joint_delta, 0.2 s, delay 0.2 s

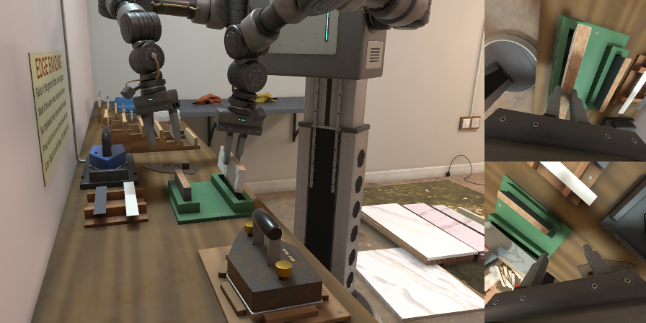R joints 98 39 -116 116 -58 2 -30, 451 -216 134, -5 21 -98, 25 -94 -22, 68. L joints 94 -3 -116 110 -58 -13 73, 407 -25 100, 10 -13 -99, 79 -59 16, 16. Torso joints 767. Camera 1179 590 367, -77 -58 -26, -60 80 1

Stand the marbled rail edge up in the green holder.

R524424471515425447584500 L499499500499495504512484
